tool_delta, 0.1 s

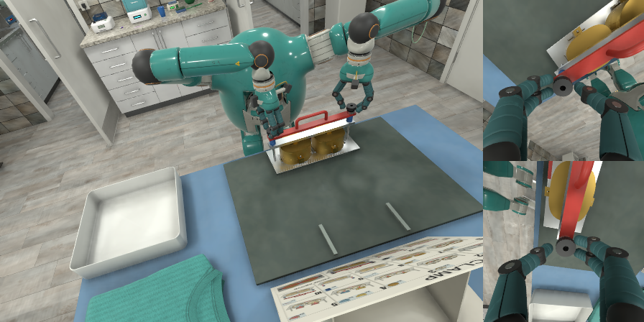R -3 520 654, 0 100 -3, 47 -2 -88, 32, tips 0 -25 145, 12 24 146, -12 24 147. L 261 521 717, -2 100 1, -92 -2 39, 32, tips 0 25 146, 12 -24 146, -12 -23 147. Base. Camera 686, -13 70 71, 98 18 0

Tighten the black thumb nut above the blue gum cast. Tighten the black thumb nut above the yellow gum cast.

R499500500498501444500t500501500i500500500m500500500 L501501500500500444499t500500500i500500500m500500500 B500500500
